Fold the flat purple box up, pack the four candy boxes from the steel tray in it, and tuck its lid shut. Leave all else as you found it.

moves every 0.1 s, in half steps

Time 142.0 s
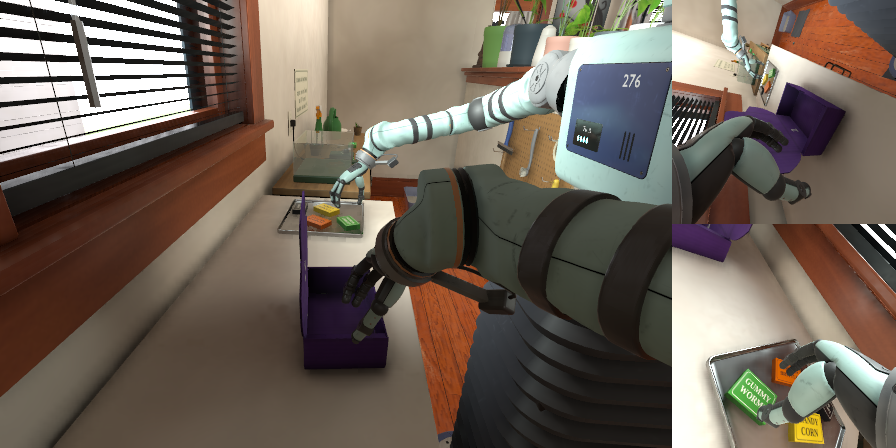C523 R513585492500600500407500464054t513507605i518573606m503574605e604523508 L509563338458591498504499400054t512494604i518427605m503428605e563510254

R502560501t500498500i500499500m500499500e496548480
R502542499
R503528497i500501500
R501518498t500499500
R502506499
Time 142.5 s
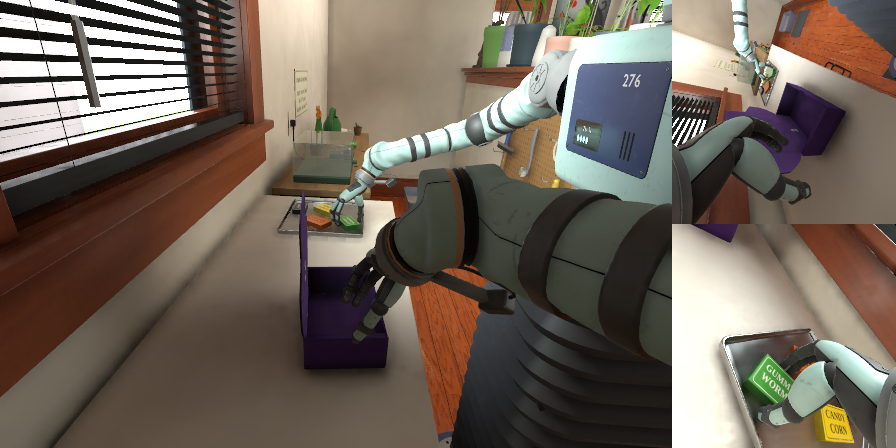C523 R513597492500600500407500464055t513506605i518573606m503573605e603532505 L509563338458590498504499400054t512494604i518427605m503428605e563510254

hold
hold
Rt500502500i500498500m500497500
Rt500508500i500492500m500491500
Rt500511500i500489500m500488500
Rt500503500i500496500m500499500
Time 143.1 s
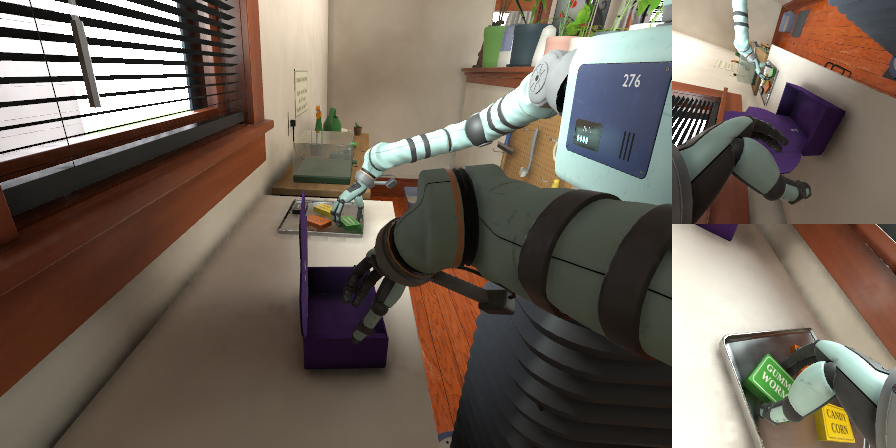C523 R513597492500600500407500464043t513511605i518567606m503566606e604532505 L509563338458591498504499400054t512494604i518427605m503428605e563510254

Rt500504499i500499499m500500499
Rt501508499i500498499m501499499
Rt501511499i500495499m501496499
Rt500509499
Rt500510498i500492499m500494499
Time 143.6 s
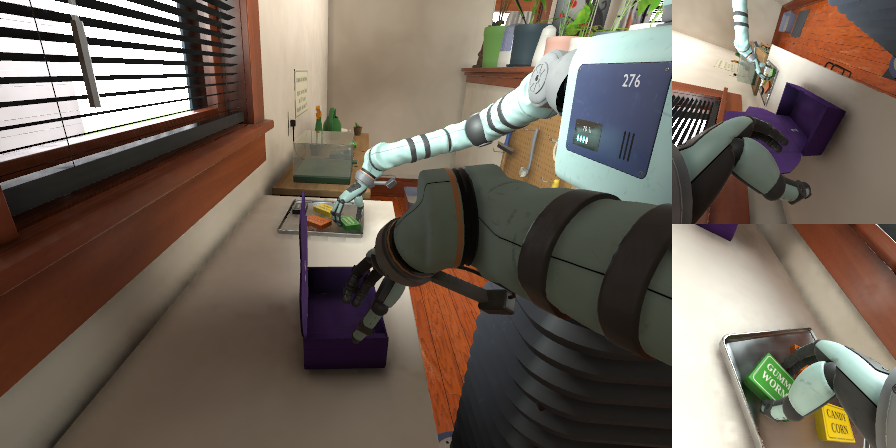C523 R513597492500600500407500464041t513513604i518567605m504567605e604532505 L509563338458591498504499400054t512494604i518427605m503428605e563510254

hold
hold
Rt501511499
hold
hold
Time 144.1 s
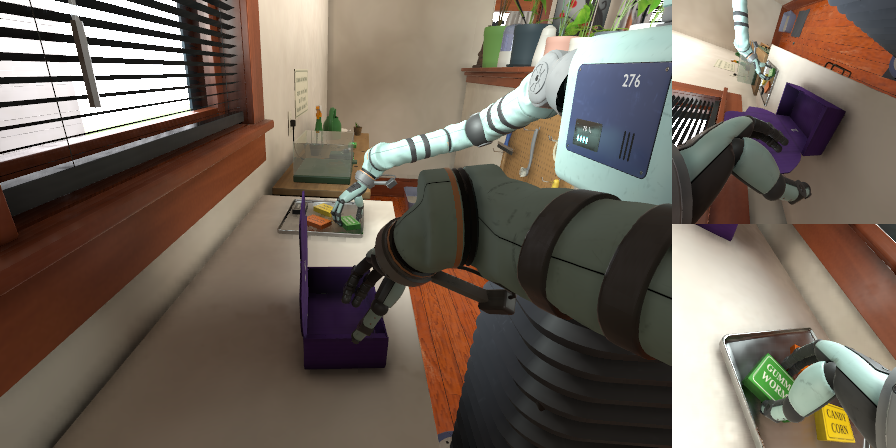C523 R513597492500600500407500464040t513513604i518565605m504566605e604532505 L509563338458591498504499400054t512494604i518427605m503428605e563510254

hold
R502482499
R501464498
R501432491
R502408480500502500500
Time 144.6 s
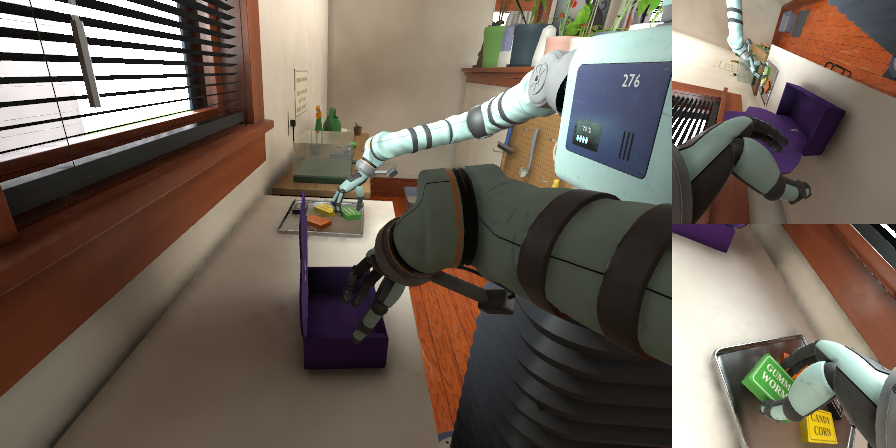C523 R513587491500600500407500464040t513513604i518565605m504566605e604527507 L509563338458591498504499400054t512494604i518427605m503428605e563510254

R505422448500504500500
R505446415500506500500
R506468396500508500500
R507482391498508501500e479532487
R508490389498508501500e473548479
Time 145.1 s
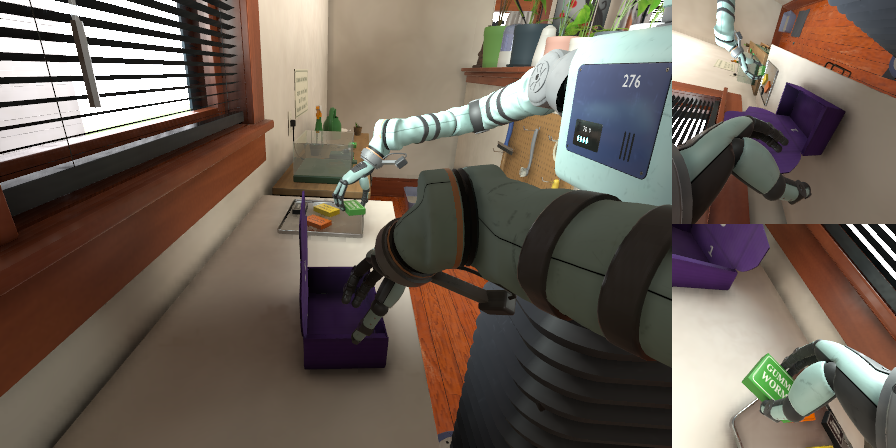C523 R514577467500600501405500470040t513513604i518565605m504566605e602523508 L509563338458591498504499400054t512494604i518427605m503428605e563510254

R508490389498510499500e465552473
R506488389498508499500
R506490389498508501500
R504492390498508501500
R500494389500508500500
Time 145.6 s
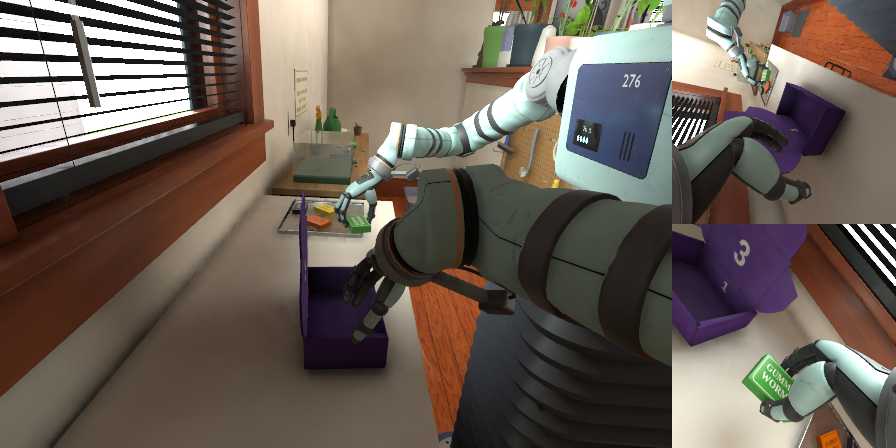C523 R515575436500600500402500478040t513513604i518565605m504566605e590538498 L509563338458591498504499400054t512494604i518427605m503428605e563510254

R496496390500508500500
R492498392498508501500
R490500392498508501500
R488500391500510500500
R488500391500510500500
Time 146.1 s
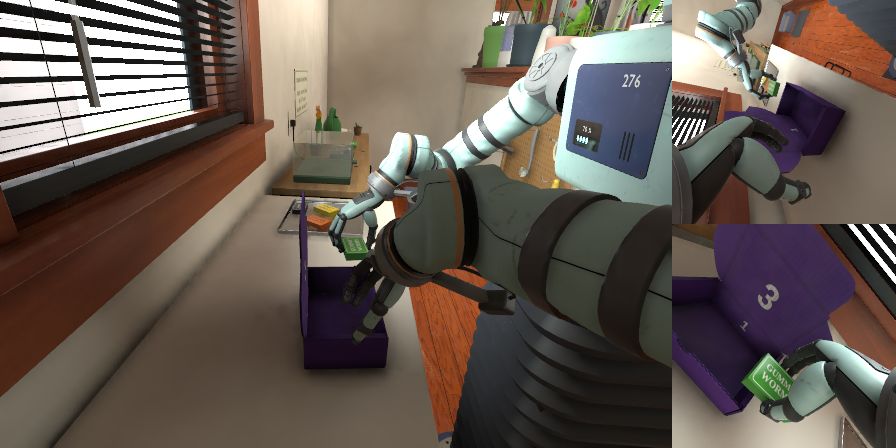C523 R512576406500600500401500487040t513513604i518565605m504566605e572551475 L509563338458591498504499400054t512494604i518427605m503428605e563510254

R486502391500508500500
R486502391500508500500
R486500393498508501500
R487500395498506501500
R489502401e469488411
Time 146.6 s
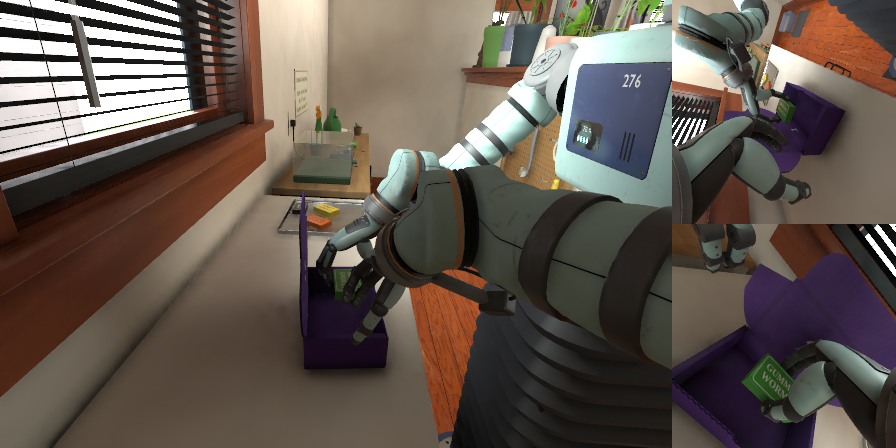C523 R508577376501600500400501494040t513513604i518565605m504566605e562555446 L509563338458591498504499400054t512494604i518427605m503428605e563510254

R495500441e480488448
R499498484e493496485
R501498502498500501500e498498501
R502498506e498498501
Re498498501
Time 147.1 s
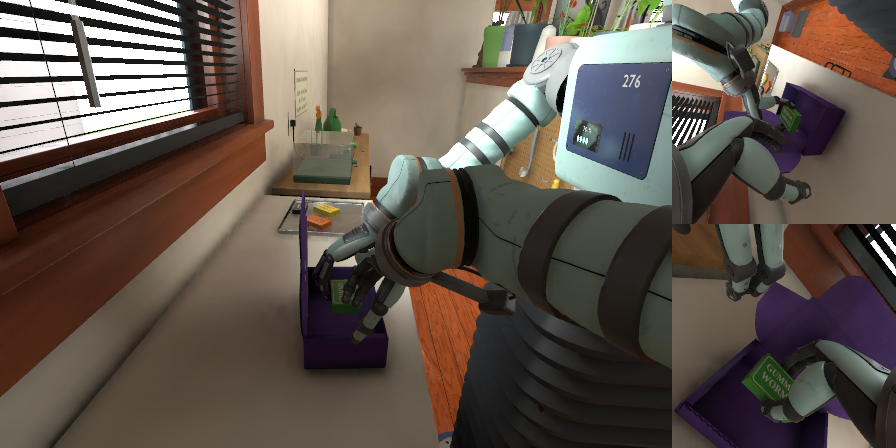C523 R507577371501600500400501494040t513513604i518565605m504566605e559554439 L509563338458590498504499400054t512494604i518427605m503428605e563510254

hold
R501502502
R501534502501502502500
R501568504
R503576503
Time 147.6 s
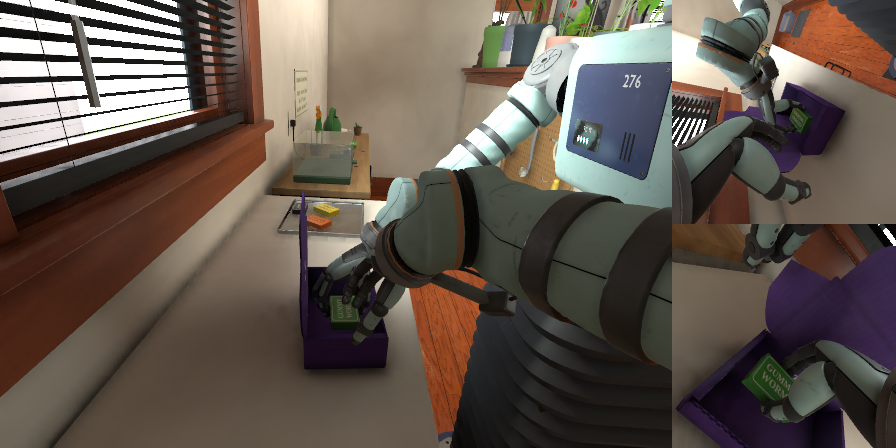C523 R507588371500600500400500495040t513513604i518565605m504566605e560555440 L509563338458591498504499400054t512494604i518427605m503428605e563510254

R503566503e504502507
R502548501e499500504
R501530502t500509499i500496500m500496499e501500502
R502512501t500503500i500499500m500499500
R502500501t500499500i500501500m500501500
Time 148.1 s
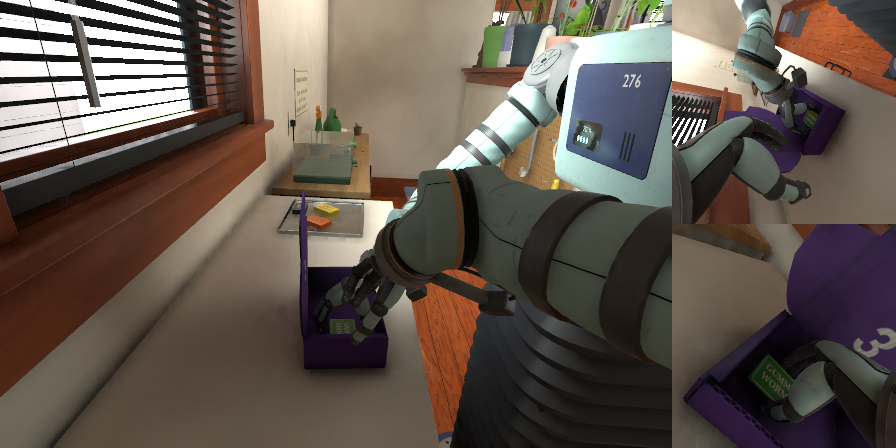C523 R507598371500600500400500495042t513512605i518566605m504566605e562556441 L509563338458591498504499400054t512494604i518427605m503428605e563510254

Rt500499500i500501500m500501500
Rt500498500i500502500m500502500
Rt500498500i500502500m500503500
Rt500496500i500504500m500504500
Ri500503500m500503500
Rt500498500
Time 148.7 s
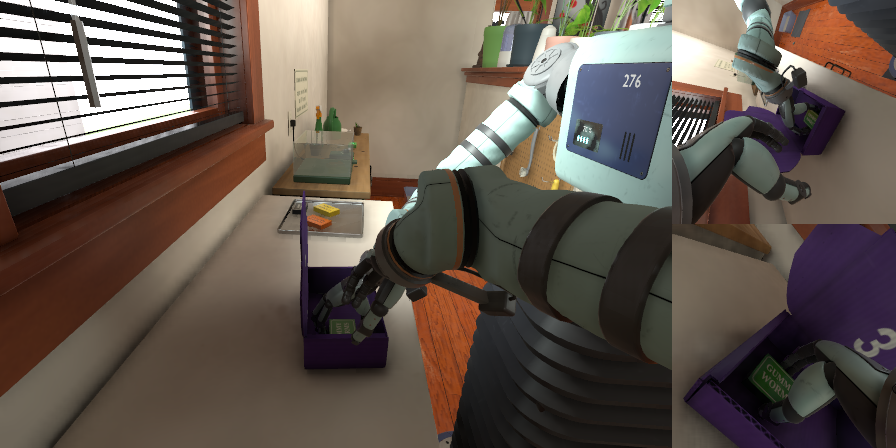C523 R507598371500600500400500495049t513509605i518570605m503570605e562556441 L509563338458591498504499400054t512494604i518427605m503428605e563510254

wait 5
R503498503
hold
hold
R501496502
hold
R502492501
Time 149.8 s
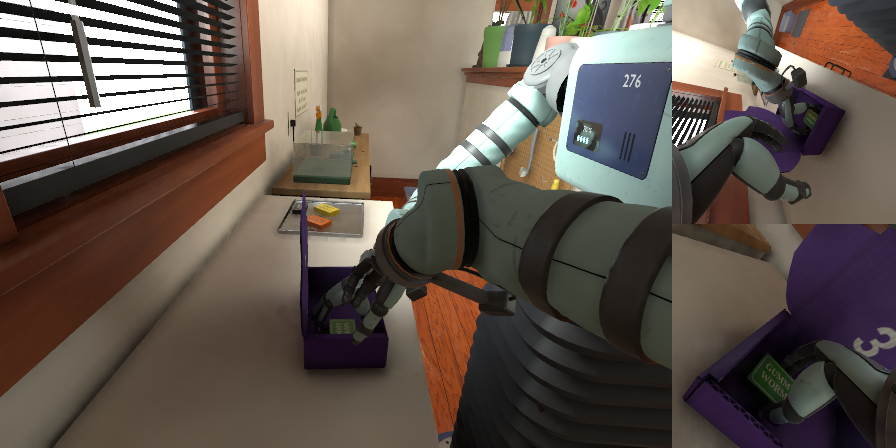C523 R507598372500600500400500495051t513507605i518571605m503571605e562556441 L509563338458591498504499400054t512494604i518427605m503428605e563510254

R502476501
R502454501
R501426504e489492497
R502408512e487490500
R500420542e492492523
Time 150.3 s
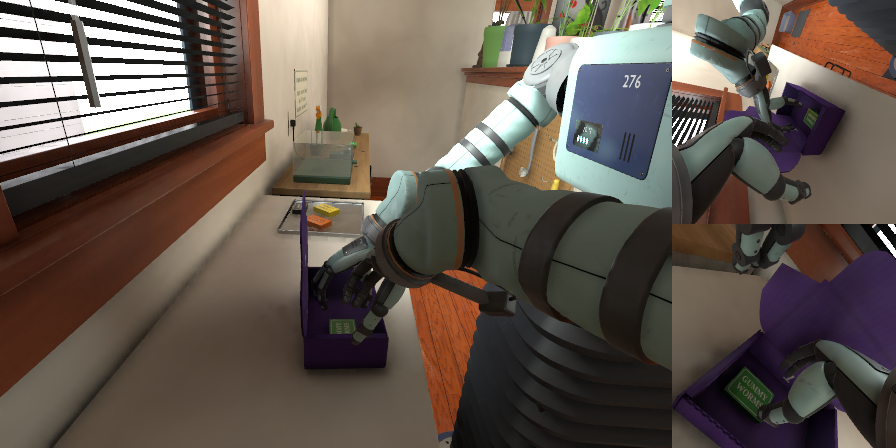C523 R507583373500600500400500495051t513507605i518571605m503571605e560555441 L509563338458591498504499400054t512494604i518427605m503428605e563510254

R497444574502496501500
R496468595502488501500
R496486602504482501500
R496494604505480503500
R496496604505480503500
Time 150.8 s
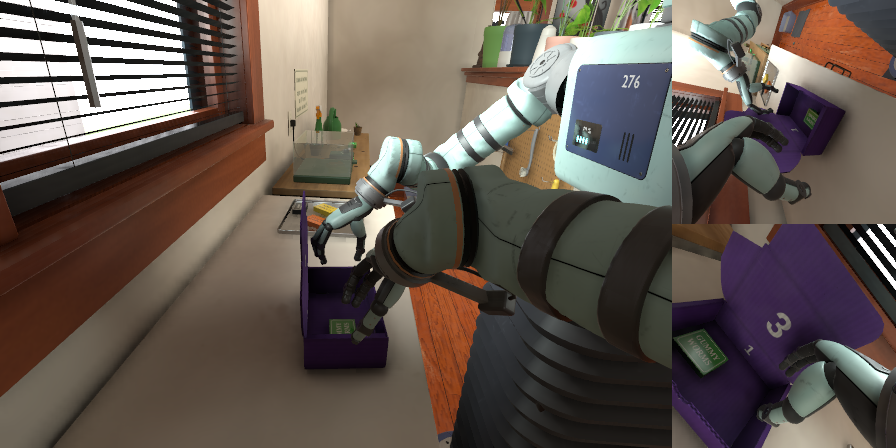C523 R505575397498600502401498483051t513507605i518571605m503571605e564551464 L509563338458591498504499400054t512494604i518427605m503428605e563510254

R496498604507480502500e528460598
R496498604507480502500
R494498602505480503500
R494498602505480503500
R492496603505478503500
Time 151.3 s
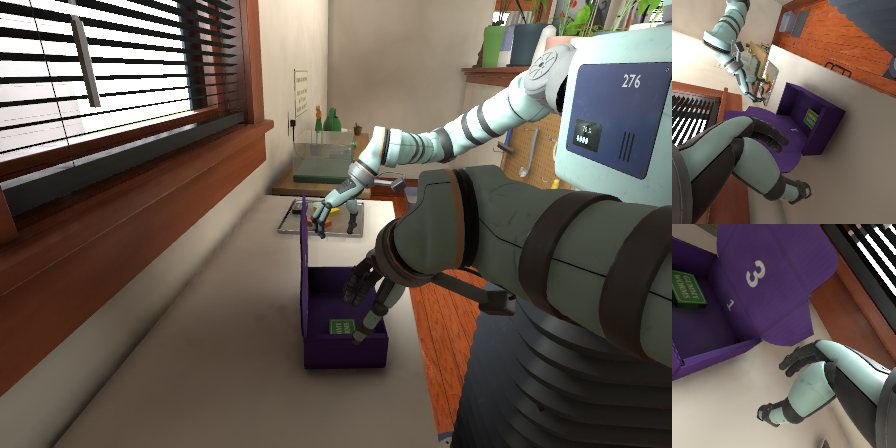C523 R503575425494600507407497464051t513507605i518571605m503571605e574540488 L509563338458591498504499400054t512494604i518427605m503428605e563510254

R489496602505478503500t500498500i499503500m500503500
R485496603505480503500t500495500i499505500m500505500
R483496601505480503500
R482496600505480503500i500503500
R482494600505480503500
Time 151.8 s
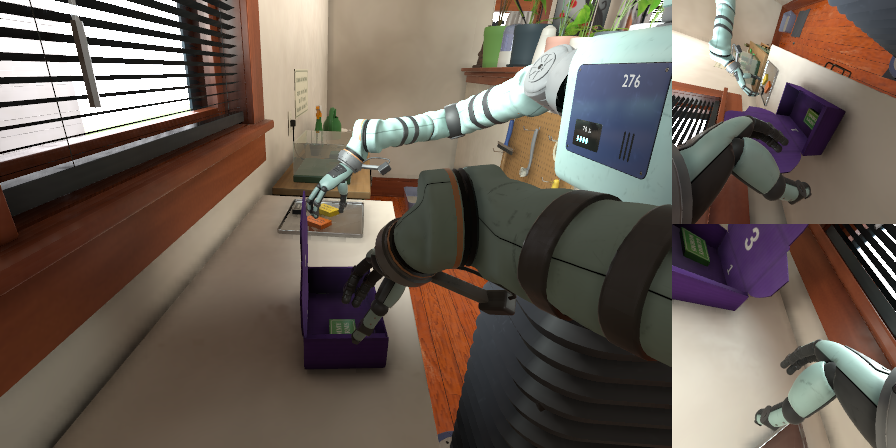C523 R498575456490599510417497444060t513503605i517576605m503576605e583526502 L509563338458591498504499400054t512494604i518427605m503428605e563510254

R482494600507478502500
R482494600507478502500e507482510
R482496600505478503500
R482496600505478503500
R480494600507480504500
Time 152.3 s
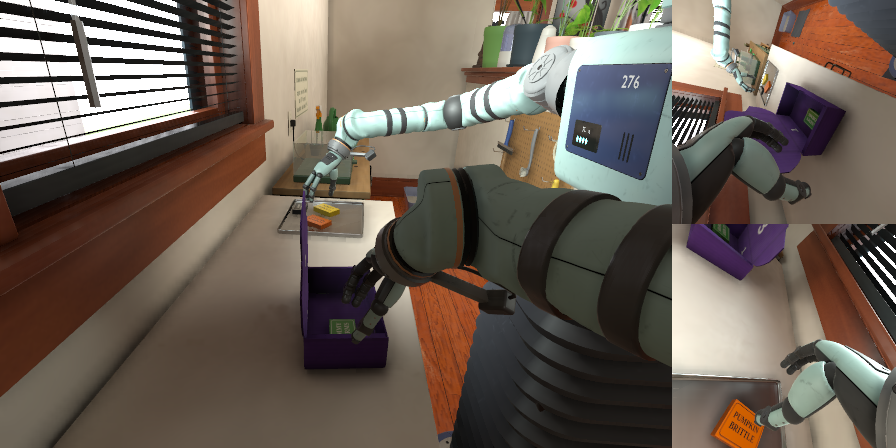C523 R493574484486598512430499429061t513503605i518576605m503576605e586521505 L509563338458590498504499400054t512494604i518427605m503428605e563510254

R484494591507480504500
R492496555
hold
hold
hold
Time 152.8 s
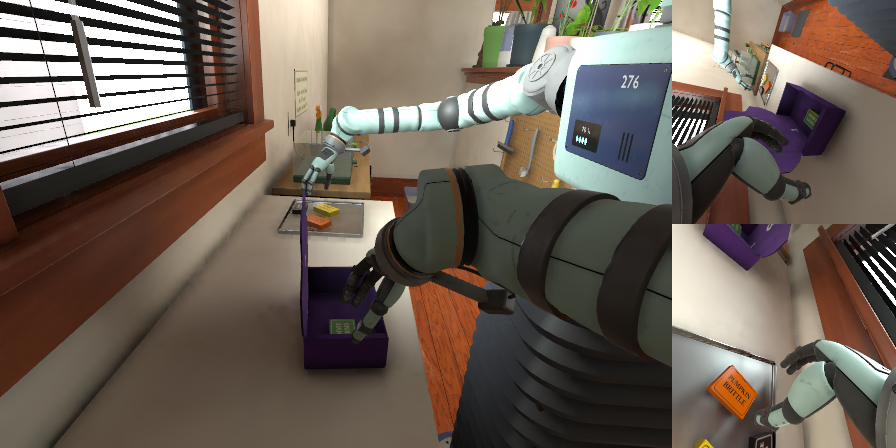C523 R491574494484598513435499424061t513503605i518576605m503576605e583522504 L509563338458591498504499400054t512494604i518427605m503428605e563510254

R501496498500498500500
hold
R502516499
R502546499
R499568498502500499500
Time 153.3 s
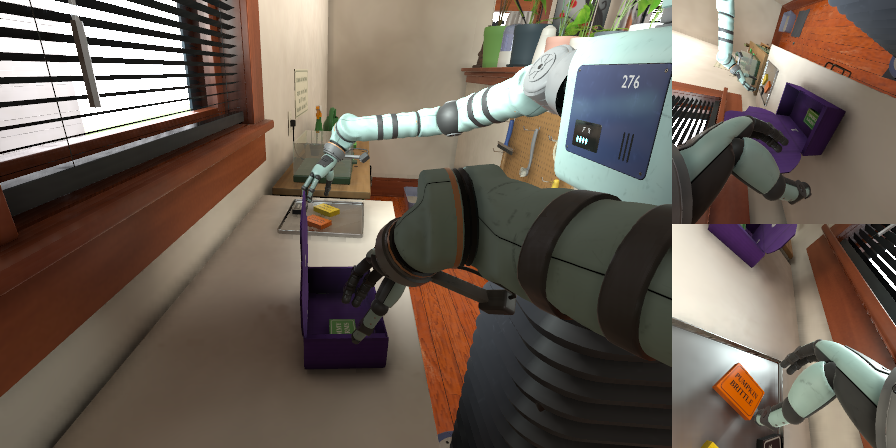C523 R490581494484598513436499423061t513503605i518576605m503576605e582525502 L509563338458591498504499400054t512494604i518427605m503428605e563510254

R499574496
R501566496
R501550498
R502534499
R504522499500498500500
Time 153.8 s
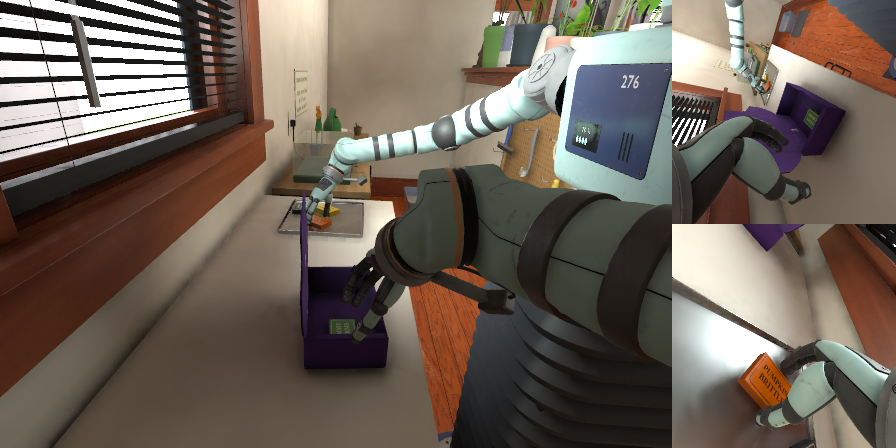C523 R490595493484598513436500423061t513503605i518576605m503576605e579533497 L509563338458591498504499400054t512494604i518427605m503428605e563510254

R504512499
hold
hold
Rt500503500i500496500m500497500
Rt500508500i500491500m500492500
Rt500512500i500487500m500488500
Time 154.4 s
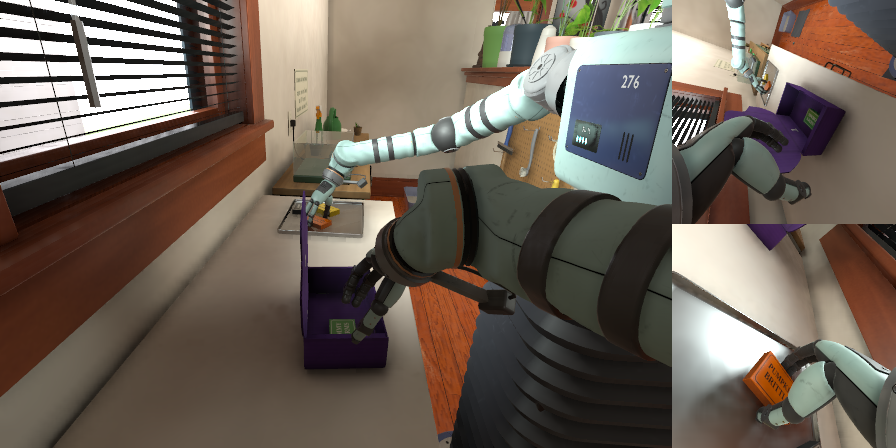C523 R490597493484598513437500423051t513507605i517570605m503571605e579534496 L509563338458591498504499400054t512494604i518427605m503428605e563510254

Rt500511500i500489500m500489500
Rt499500500i500495500m500495500
Rt500503500i500499500m500501500
Rt500508499i500498499m500500499
Rt501514499i500495499m500499499
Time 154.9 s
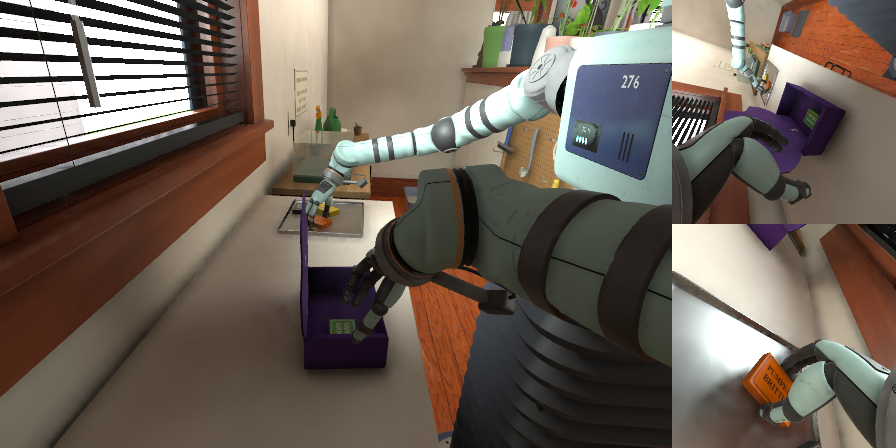C523 R490597493484598513437500423045t513510605i518567605m503567605e579534496 L509563338458591498504499400054t512494604i518427605m503428605e563510254

Rt501512499m500497499
Rt501511499i500492499m500495499
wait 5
R501496498
hold
hold
hold
R502482499
R502464499
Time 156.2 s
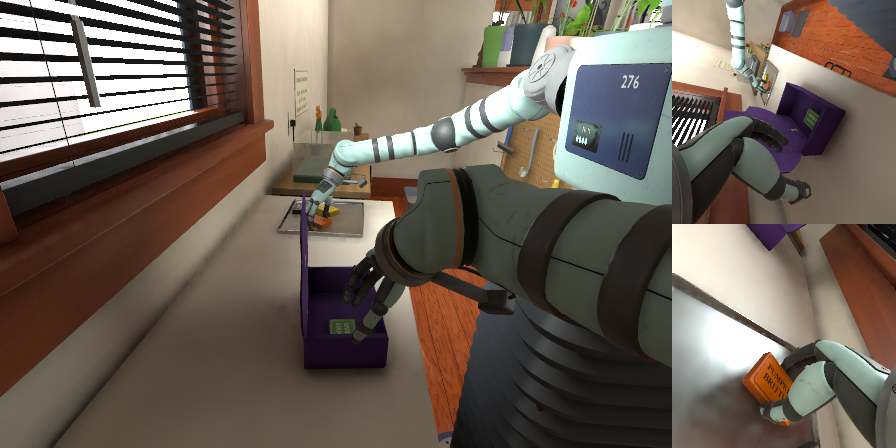C523 R490596493484598513436500423043t513511605i518566605m503567605e579534496 L509563338458591498504499400054t512494604i518427605m503428605e563510254

R503434495
R504412486
R511422455500490500500
R520446423500480500500
R523468405500478500500e502486508
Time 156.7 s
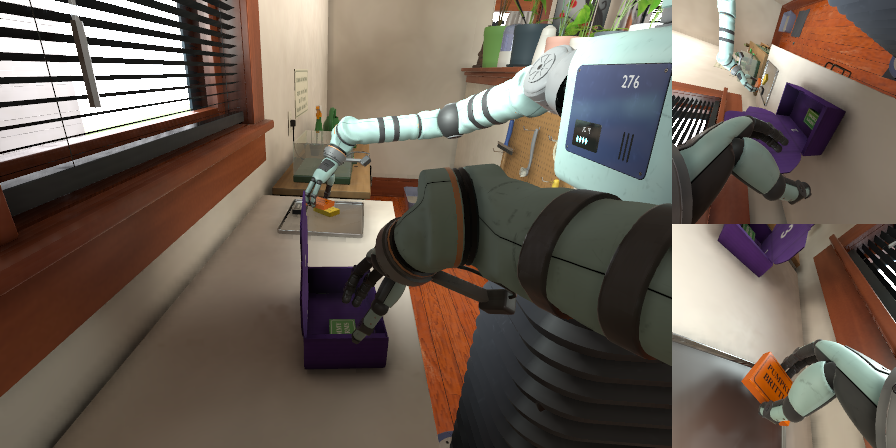C523 R491580486483598513440500420043t513511605i518566605m503567605e583526502 L509563338458590498504499400054t512494604i518427605m503428605e563510254

R523482399498478501500e494494500
R523488399498476499500
R523490399498476499500
R523492397498476501500
R523492397500476500500
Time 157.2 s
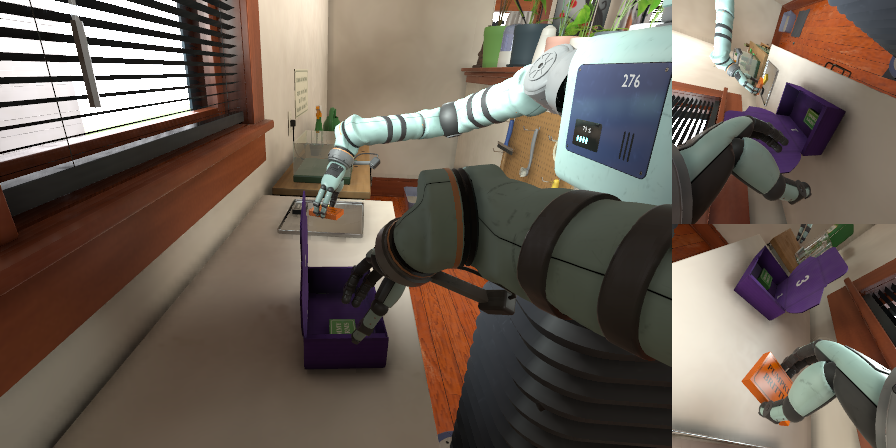C523 R498576456481598508461500408043t513511605i518566605m503567605e581526501 L509563338458591498504499400054t512494604i518427605m503428605e563510254

R523490399500476500500
R521492397498476501500
R519494398498476501500
R517496399500476500500
R515498399500478500500
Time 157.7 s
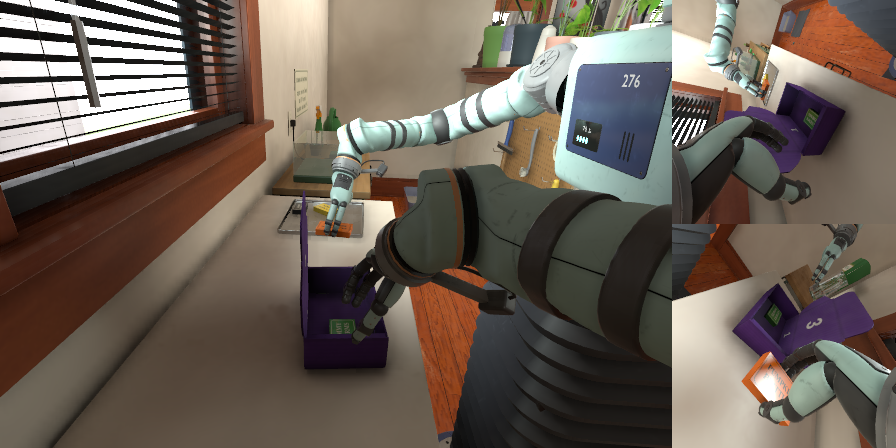C523 R503575428479598504482501402043t513511605i518566605m503567605e572530494 L509563338458591498504499400054t512494604i518427605m503428605e563510254

R513500398498478499500
R510502397498476499500
R508502397500476500500
R508502397500482500500
R509502407498488501500
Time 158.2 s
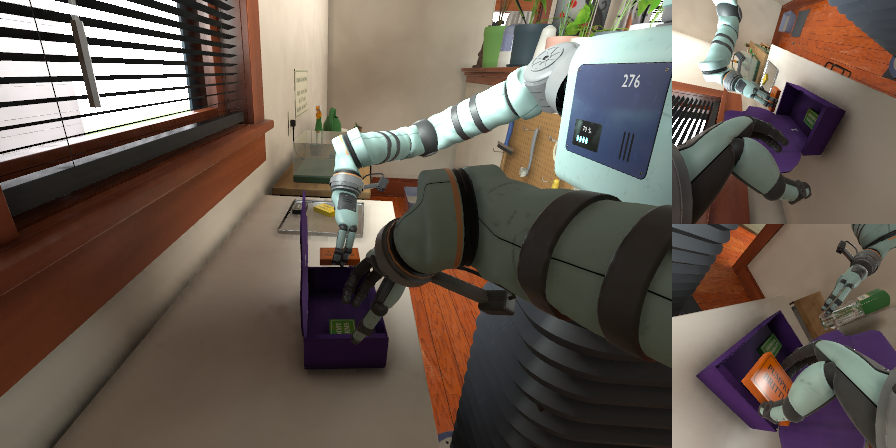C523 R505576402480598500502501400043t513511605i518566605m503567605e558535478 L509563338458591498504499400054t512494604i518427605m503428605e563510254

R508500443
R505498482501498502500
hold
R503496503498500501500
hold
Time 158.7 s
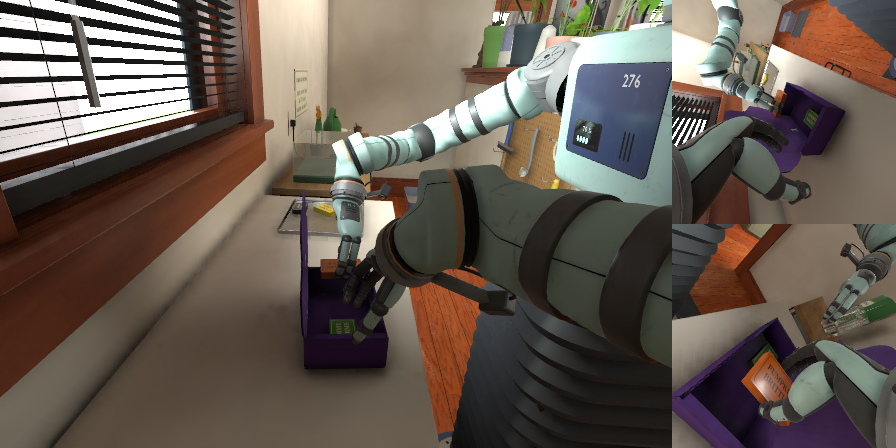C523 R506577392479598499506500400043t513511605i518566605m503567605e556536473 L509563338458590498504499400054t512494604i518427605m503428605e563510254

R501504502
R501536502
R502566501
R502574501
R502566501
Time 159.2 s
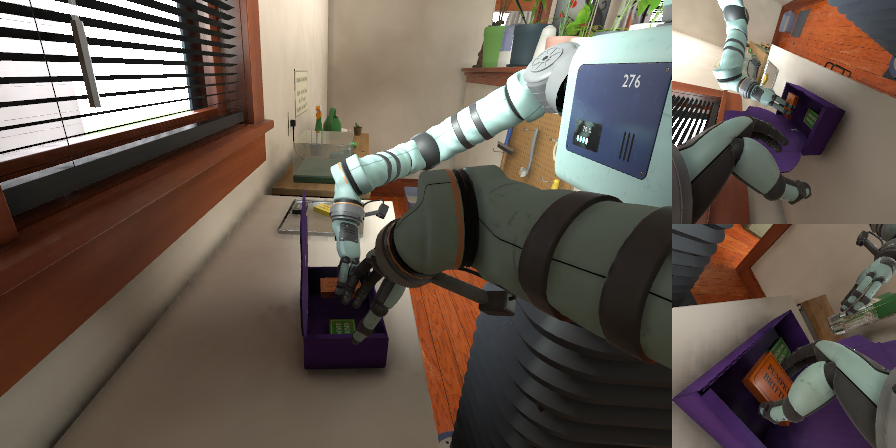C523 R506589392479598499506500400043t513511605i518566605m503567605e559542471 L509563338458591498504499400054t512494604i518427605m503428605e563510254

R503548503
R502530501t500508499i500494500m500497500
R502514501t500503500i500498500m500499500
Rt500499500i500501500m500501500
Rt500499500i500502500m500501500
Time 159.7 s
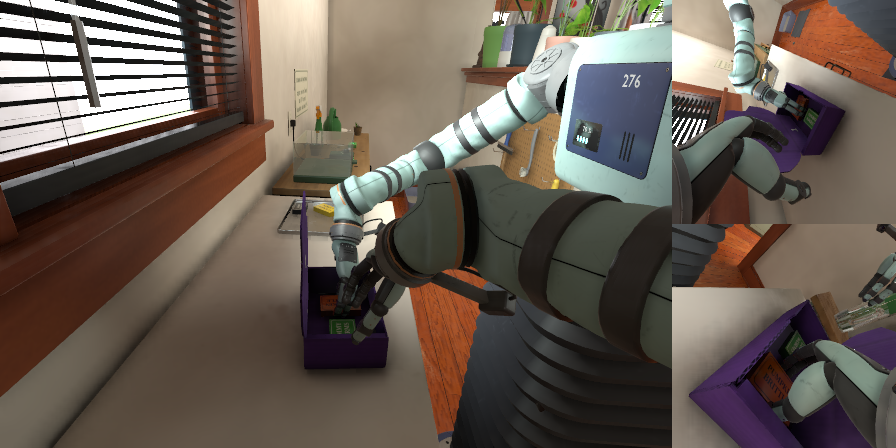C523 R506598392479598499506500400046t513509605i518567605m503568605e561545469 L509563338458591498504499400054t512494604i518427605m503428605e563510254

Rt500498500i500502500m500502500
Rt500498500i500502500m500503500
Rt500496500i500503500m500504500
Rt500497500i500504500
Rt500499500
hold
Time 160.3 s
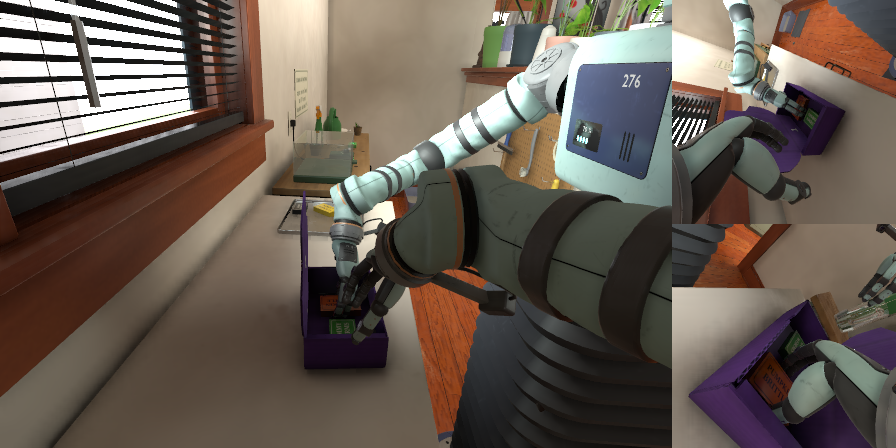C523 R506597392479598499506500400054t513506605i518571605m503572605e561545469 L509563338458591498504499400054t512494604i518427605m503428605e563510254

hold
hold
R502476499
R501450502e492486509
R501424504
R502410512
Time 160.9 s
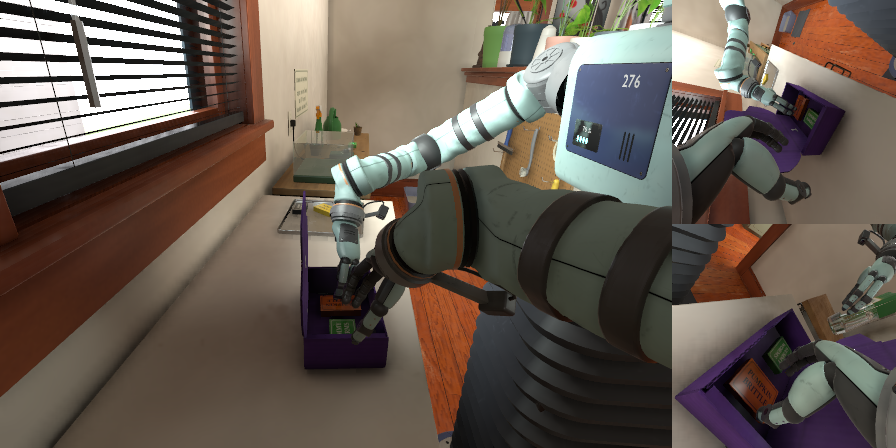C523 R506588393479598499506500400054t513506605i518573605m503572605e559542471 L509563338458591498504499400054t512494604i518427605m503428605e563510254

R498420542500502500500
R496444576500506500500
R496468595501512502500
R497488601501516504500
R496496604501520504500
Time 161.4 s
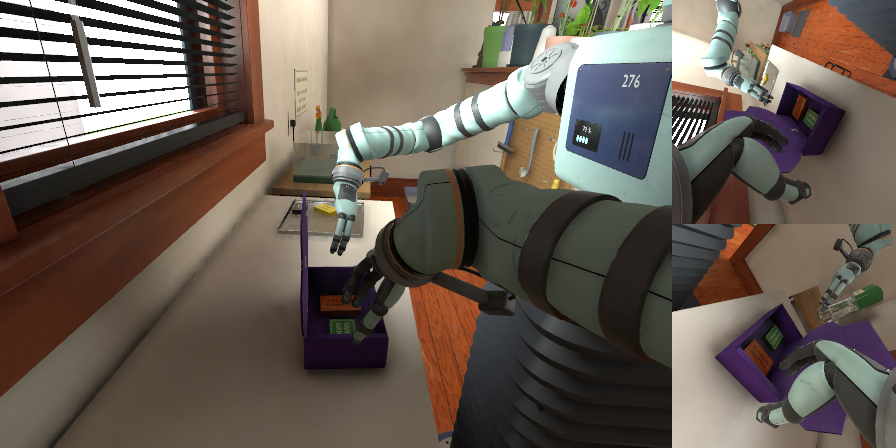C523 R505575412477597501497501400054t513506605i518573605m503572605e565533486 L509563338458591498504499400054t512494604i518427605m503428605e563510254

R496496604502522506500
R496498604502522506500
R494498604504520505500
R494498602504520505500
R494496602502522506500
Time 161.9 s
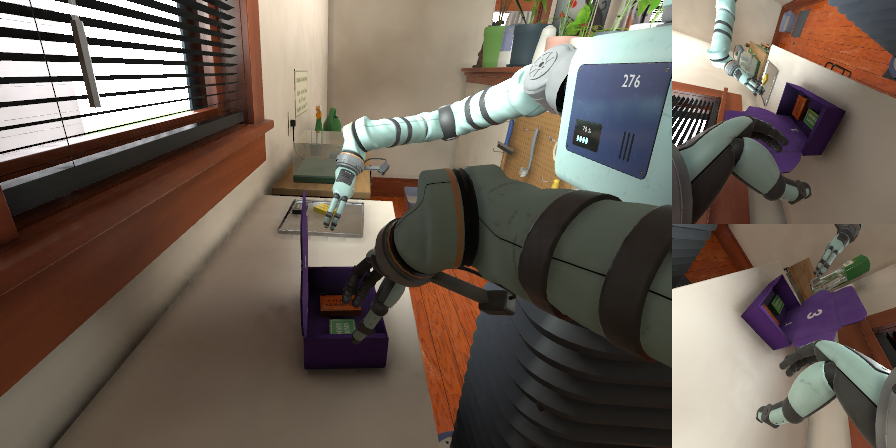C523 R503575444473596508475501403054t513506605i518573605m503572605e579527499 L509563338458591498504499400054t512494604i518427605m503428605e563510254

R494496602502522506500
R494496602504520505500t500498500i500502500m500503500
R496496602504520505500
R496498602504522505500m500502500
R494496602502522506500
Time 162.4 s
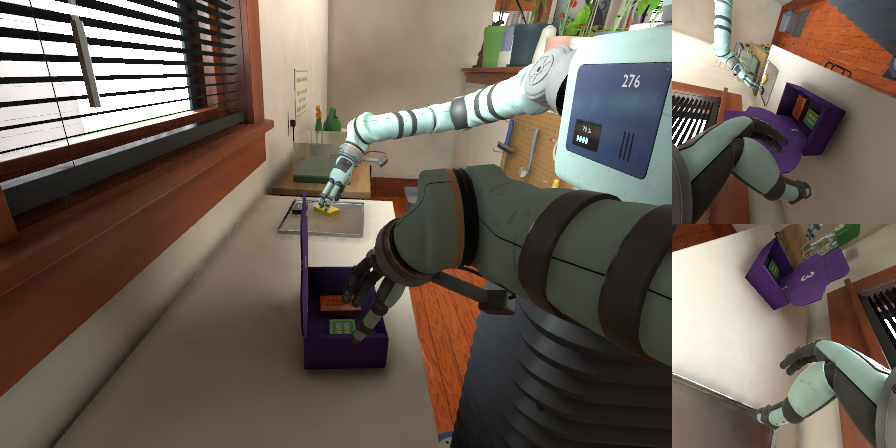C523 R501575470471595515458501409058t513504605i518574605m503575605e590521506 L509563338458591498504499400054t512494604i518427605m503428605e563510254

R494496602502522506500
R493496600504520505500
R493496600504520505500
R493496600504522505500
R493494600504522505500
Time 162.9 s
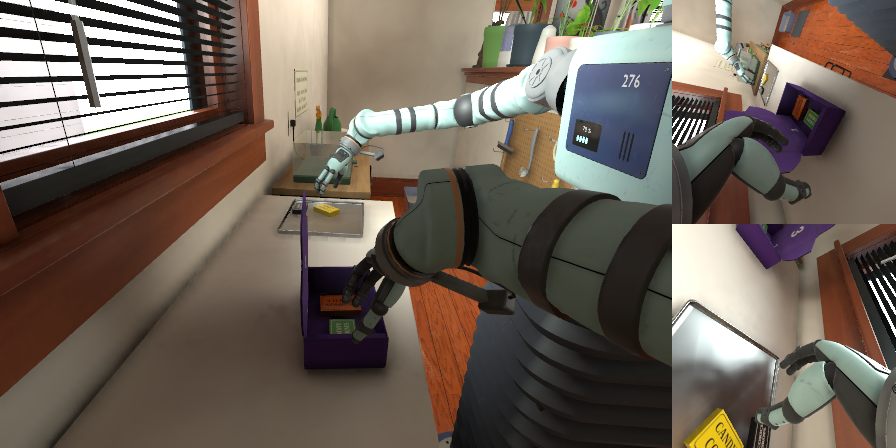C523 R498574498470593522441500419058t513504605i518574605m503575605e595520508 L509563338458591498504499400054t512494604i518427605m503428605e563510254

R493494600504522505500
R495496594504520505500
R499496557503512503500
hold
R500496500
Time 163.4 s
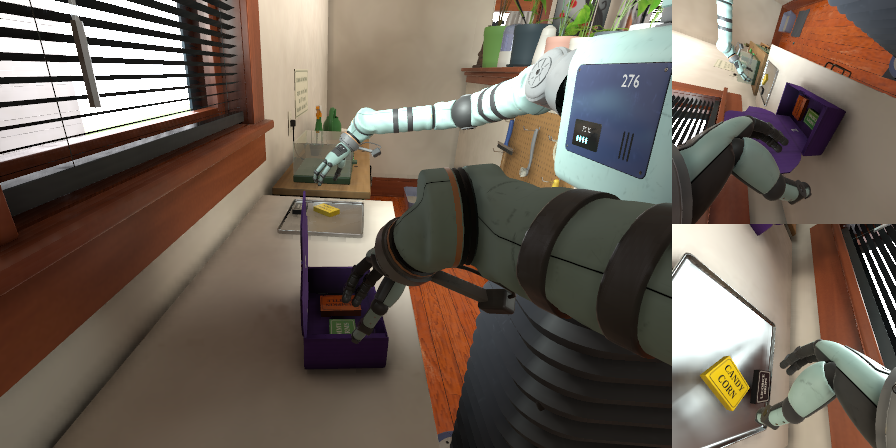C523 R497574517471592528431500428058t513504605i518574605m503575605e594521507 L509563338458591498504499400054t512494604i518427605m503428605e563510254

hold
hold
hold
hold
R501528498
R501560496
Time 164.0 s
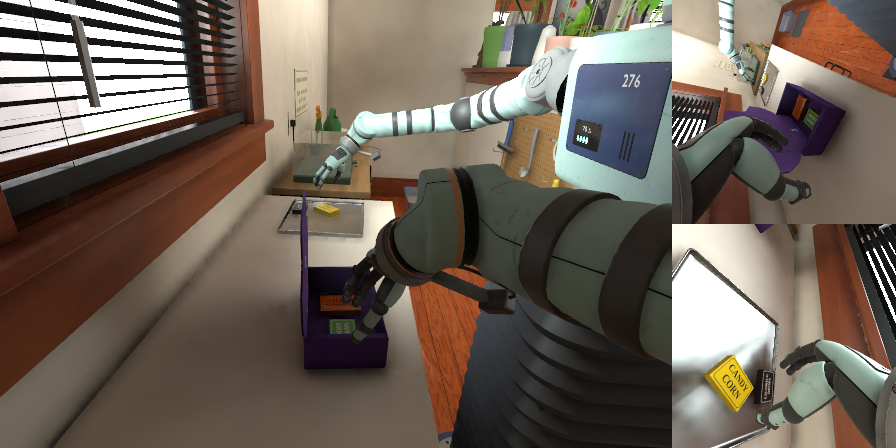C523 R497579517471591528431500428058t513504605i518574605m503575605e593522507 L510563338457590498504499400054t512494604i518427605m503428605e563510254

R501572496
R501570496
R501558496
R503542497
R504526499
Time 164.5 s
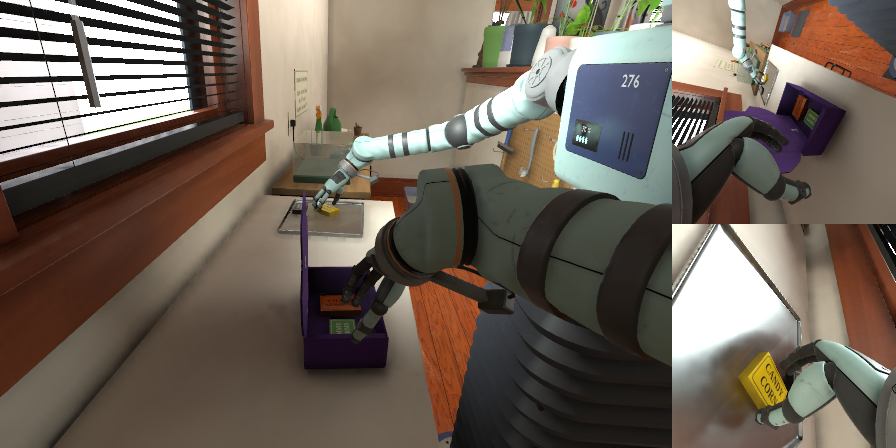C523 R496595517471591528431500428058t513504605i518574605m503575605e590533501 L509563338458591498504499400054t512494604i518427605m503428605e563510254

R502516499500502500500
R501506498
hold
R502498499
Rt500502500i500497500m500497500
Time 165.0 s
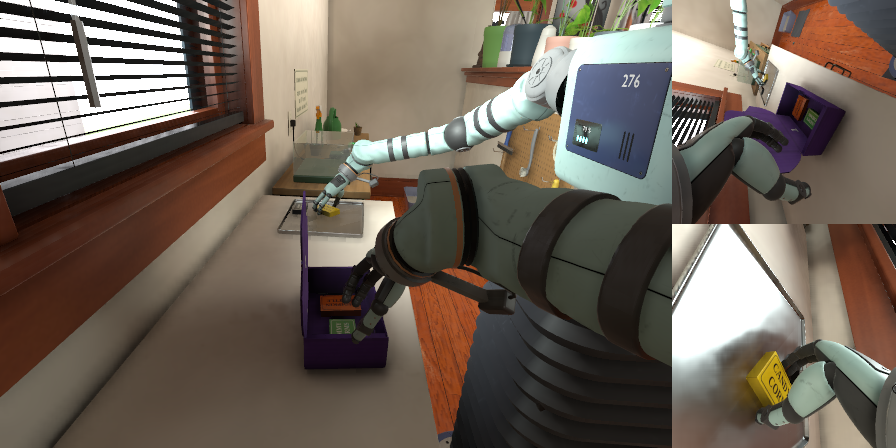C523 R496597517471591528430500428058t513504605i518574605m503575605e589534500 L509563338458591498504499400054t512494604i518427605m503428605e563510254

Rt500508500i500491500m500492500
Rt500511500i500488500m500488500
Rt500511500i500489500m500488500
Rt500505500i500495500m500495500
Rt500501500i500499500m500500499
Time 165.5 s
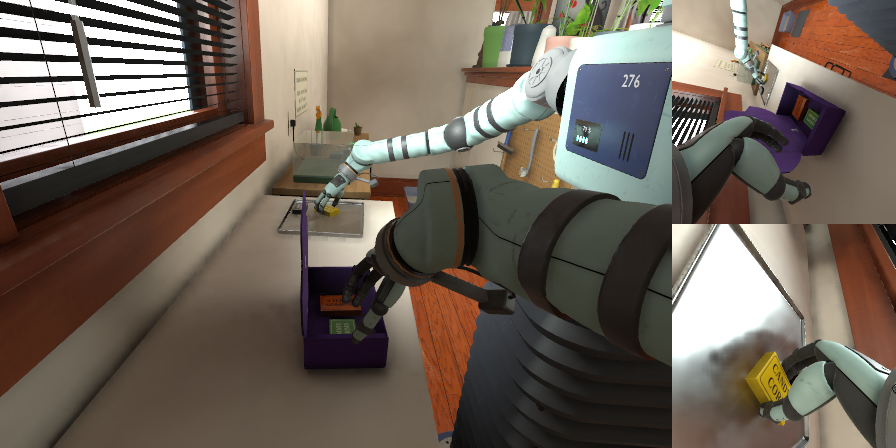C523 R496597517471591528430500428042t513510605i518564606m503565606e589534500 L509563338458591498504499400054t512494604i518427605m503428605e563510254

Rt500506499i500497499m500500499
Rt501511498i499495499m500498499
Rt501512498i499494499
Ri500492499m500495499
Rt500511499
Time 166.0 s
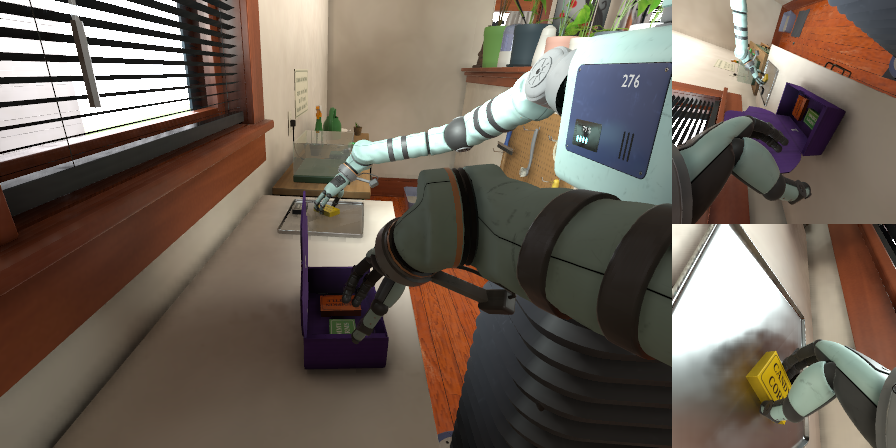C523 R496597517471591528430500428041t513512604i518565605m503566605e589534500 L509563338458591498504499400054t512494604i518427605m503428605e563510254

hold
hold
R502482499
R501464498
R502434493
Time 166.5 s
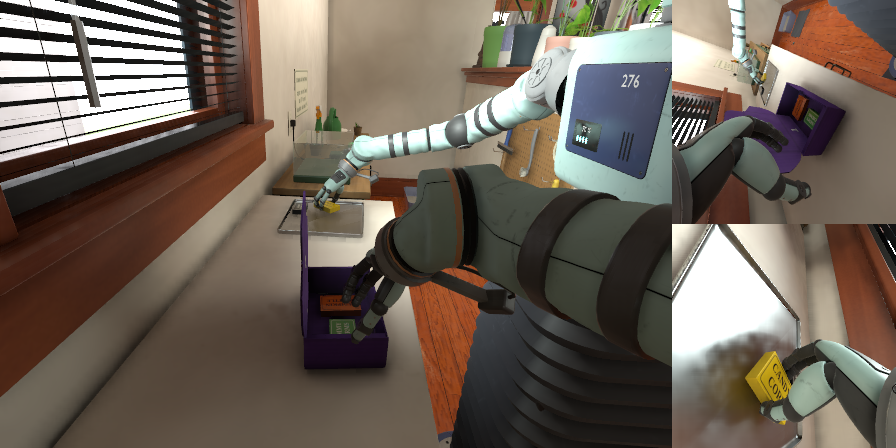C523 R496592517471592528430500428040t513512604i518564605m503565605e590533501 L509563338458591498504499400054t512494604i518427605m503428605e563510254

R504410484500498500500
R507422454500492500500
R510448422500486500500
R511468405500482500500
R511482398500478500500
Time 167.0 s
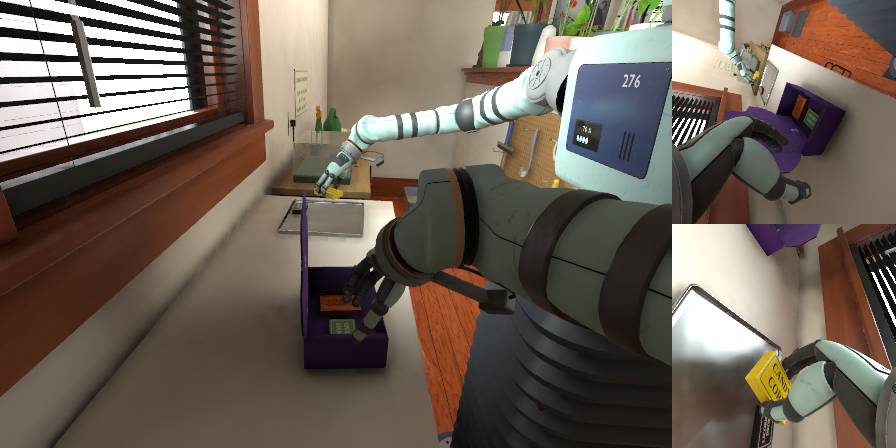C523 R498577499468591526438501421040t513512604i518564605m503565605e596523507 L509563338458591498504499400054t512494604i518427605m503428605e563510254

R510492397498478501500
R510494397498478501500e491500499
R512492396498478501500
R510492395498478501500
R510492395500478500500
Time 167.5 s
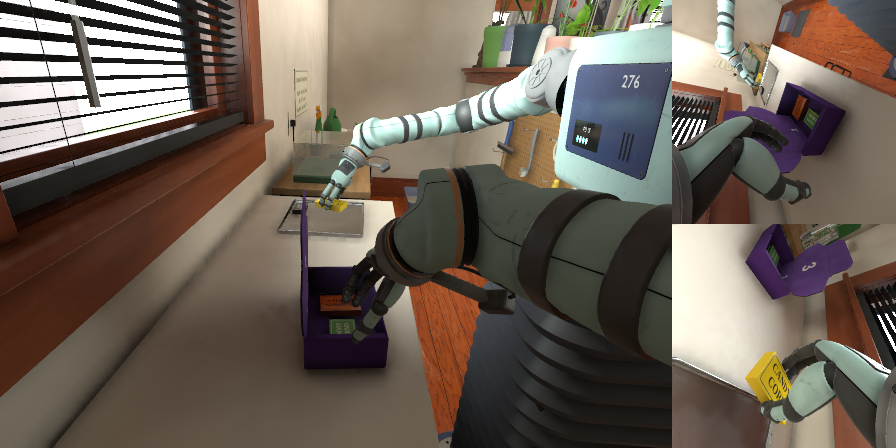C523 R500576473464591519454500411040t513512604i518564605m503565605e594523507 L509563338458591498504499400054t512494604i518427605m503428605e563510254

R510492397500478500500
R510492397498478501500
R510492397498478501500
R511492398500478500500
R511494398499478498500
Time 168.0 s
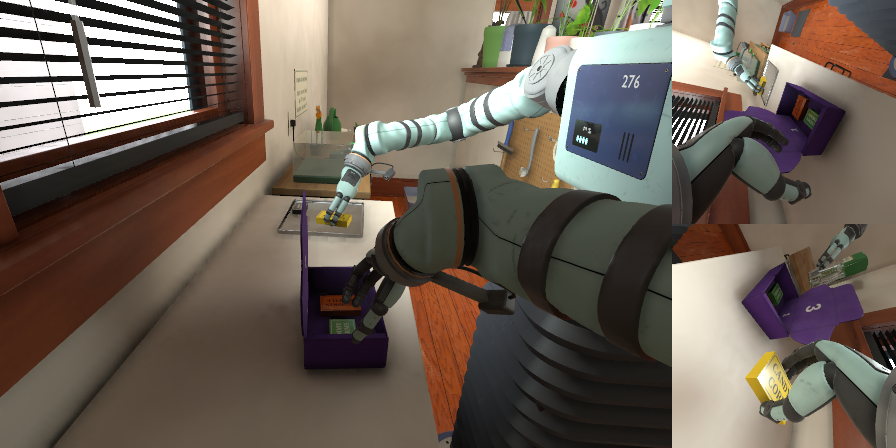C523 R503575442460591511475500403040t513512604i518564605m503565605e585528502 L509563338458591498504499400054t512494604i518427605m503428605e563510254

R511496398498478499500
R510496397498480501500
R511498398500480500500
R511500398500478500500e453532448
R509502399500478500500
